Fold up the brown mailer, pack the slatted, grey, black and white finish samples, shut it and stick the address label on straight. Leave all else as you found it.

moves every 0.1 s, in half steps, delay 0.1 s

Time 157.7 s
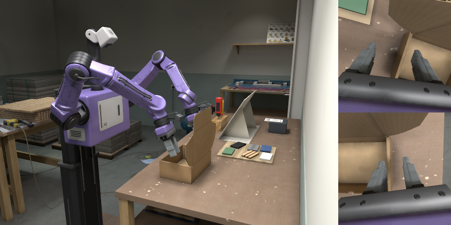C514 R504610515535593489478497403033e412521493 L547614583534593486474495404072e491523655

R424416414495396517500 L598466627495422524500e510518534
R437424410495394519500 L598466627495420524500e516522524
R458434406495392519500 L600468628495420524500e522526511
R490452401495394519500 L600468628495422524500
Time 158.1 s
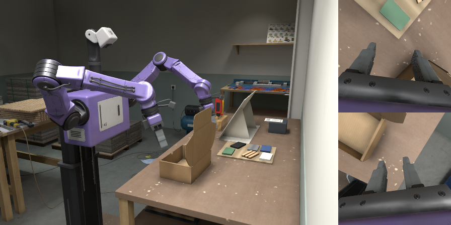C514 R492595501528596506539494408033e396529481 L564608604524597496521491403072e493526660

R517468403495400519500 L600470628495422524500
R531484417496420516500 L599468625496422522500
R533494438497440512500 L596470622496424522500
R524500462497466507500 L582472603497436518500
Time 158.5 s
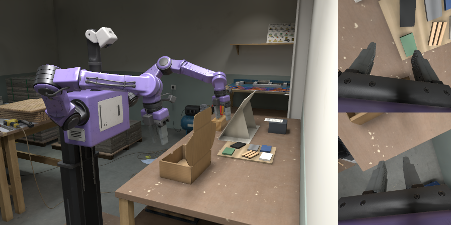C514 R494589485512598515582499442033e405531481 L581602626510600500564494423072e501535657

L566476584496446516500
L543482556498464510500
L523488529499480504500
hold
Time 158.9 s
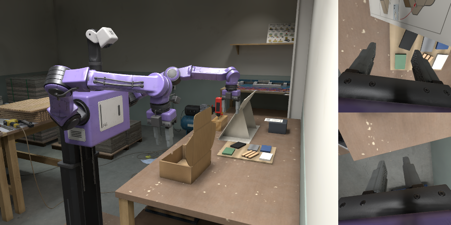C514 R497590482508599515587500451033e408531481 L591599639501600500583499445072e508547651

L502498501
hold
hold
hold
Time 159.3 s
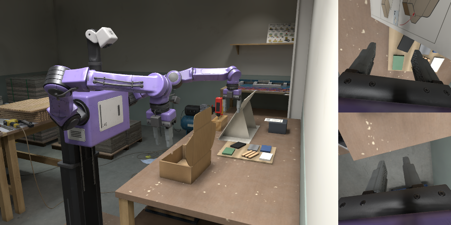C514 R496590482508599515587500451033e408531481 L592598640501600500585499447072e509550649

B500500497
B501500487
B503500471
R497502497 L500500496 B504500456
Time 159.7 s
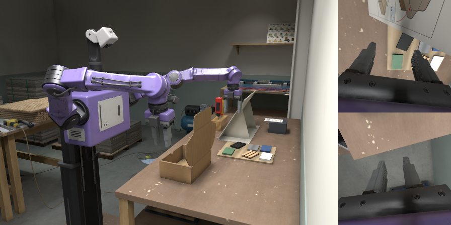C514 R492589479509599514585500448033e405531481 L594598634501600499583499444072e511550645

B504500444
R496502494 L498498493 B505500435
L497498497 B506500428
L499498497 B506500425
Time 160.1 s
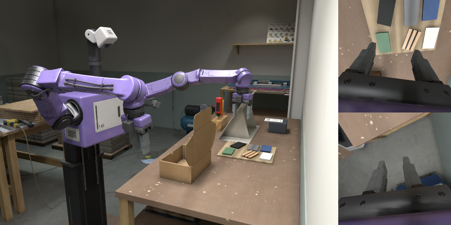C514 R474590464511599513576500435033e390531480 L599598601500600499573499432072e518550629

B505499425
R493498502501500498500 B505499429
B505499435
B504499445
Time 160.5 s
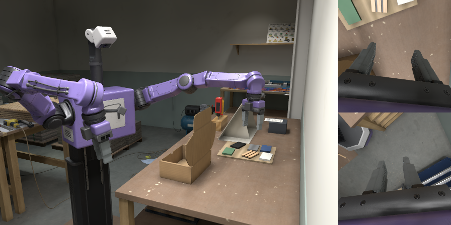C514 R442590448514598511559500419033e361531485 L597598551500600500555500416072e524549596

R497498507 L494500510 B503499458
B502499472
R505502504 L501506509 B501500487
R505500504 L498504510
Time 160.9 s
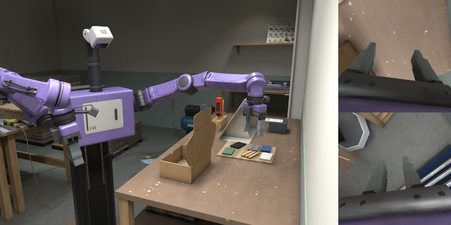C514 R429590444515598509551500414033e351531489 L592598533500600500547500412072e524549584

R503500503
hold
L495500502
hold
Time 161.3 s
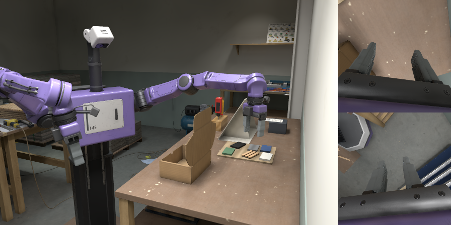C514 R430589445515598509551500414033e352531489 L593598535500600499547499412072e524549585

hold
hold
hold
L501510524500498500500
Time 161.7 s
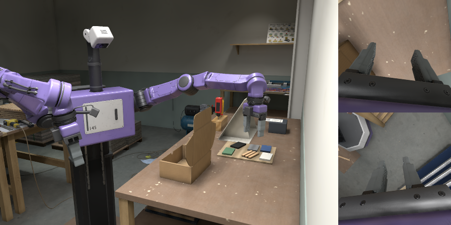C514 R430590445515598509551500414033e352531489 L593598534500600499547499412072e524549585

L507522548500494500500
L515538581500488500500
L523550610500484500500
L528558630500482500500
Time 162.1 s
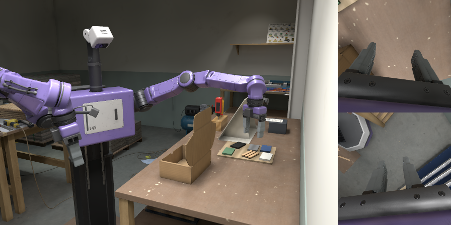C514 R430590444515598509551500414033e352531489 L596603545500600500552500415072e527545595

L531564639500482500500
L531566639500480500500
L531568639500480500500
L531570635500482500500
